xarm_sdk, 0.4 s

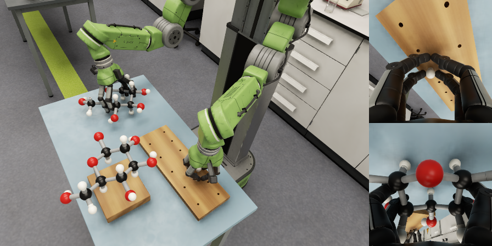R 478 -108 42, -12 31 -94, -93 -37 0, 92, tips 16 -58 146, 18 50 145, -18 51 145, -18 -51 145. L 435 297 38, -5 -9 -99, 86 -51 0, 0, tips 18 8 145, 18 -7 144, -18 -15 146, -18 16 146. Base. Camera 781 573 716, -47 -50 -73, -78 62 8
right.set_servo_cartesian([478.4, -108.0, 42.1, 179.8, 19.3, -68.6])
right.set_gripper_position(620)
right.move_thumb(16.4, -57.8, 145.6)
right.move_index(18.4, 50.2, 145.3)
right.move_middle(-18.4, 51.1, 145.2)
right.move_ring(-18.4, -50.6, 145.2)
left.set_servo_cartesian([434.7, 297.0, 37.7, 179.8, 6.1, 59.6])
left.set_gripper_position(0)
left.move_thumb(18.3, 7.6, 144.6)
left.move_index(18.4, -7.4, 143.9)
left.move_middle(-18.4, -15.1, 146.3)
left.move_ring(-18.4, 16.2, 146.4)
base.move(0.0, 0.0, 0.0)

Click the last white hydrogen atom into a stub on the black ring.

right.set_servo_cartesian([478.3, -107.7, 41.7, 179.9, 19.4, -68.6])
right.set_gripper_position(521)
right.move_thumb(18.2, -22.8, 144.6)
right.move_index(19.4, 2.3, 137.3)
right.move_middle(-19.4, 3.2, 137.2)
right.move_ring(-17.4, -2.7, 138.2)
left.set_servo_cartesian([436.3, 281.7, 73.9, 179.8, 6.1, 58.6])
left.move_thumb(18.2, 7.2, 144.1)
left.move_index(18.4, -6.5, 143.5)
left.move_middle(-18.4, -6.1, 143.1)
left.move_ring(-18.4, 7.2, 143.3)
